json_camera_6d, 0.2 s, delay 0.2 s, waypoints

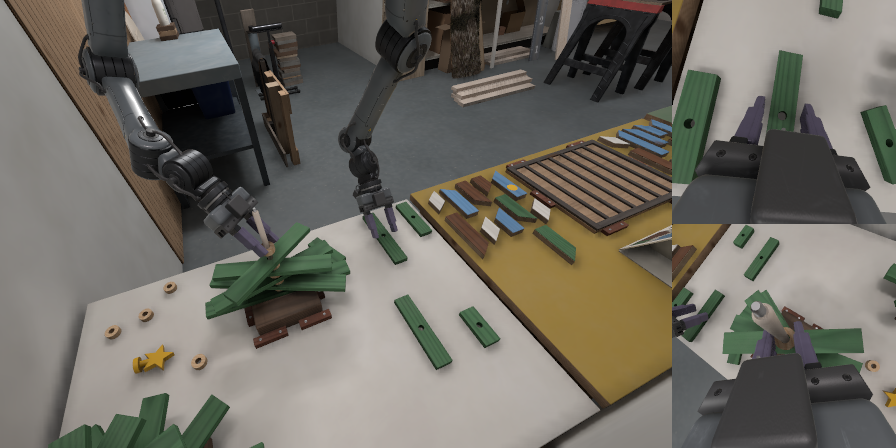R -148 43 643, 67 70 26, -44 65 -62, 29. L 144 21 908, 30 95 5, -92 31 -23, 52. Base. Camera 696, -6 -71 -70
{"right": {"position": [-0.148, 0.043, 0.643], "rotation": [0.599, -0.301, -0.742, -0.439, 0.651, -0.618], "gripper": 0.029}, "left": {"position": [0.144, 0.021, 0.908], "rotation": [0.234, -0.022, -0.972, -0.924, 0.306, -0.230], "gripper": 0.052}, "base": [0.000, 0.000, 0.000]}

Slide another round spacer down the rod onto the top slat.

{"right": {"position": [-0.147, 0.057, 0.658], "rotation": [0.600, -0.298, -0.742, -0.441, 0.651, -0.618], "gripper": 0.000}, "left": {"position": [0.144, 0.027, 0.914], "rotation": [0.228, -0.036, -0.973, -0.924, 0.308, -0.228], "gripper": 0.052}, "base": [-0.001, 0.000, -0.001]}
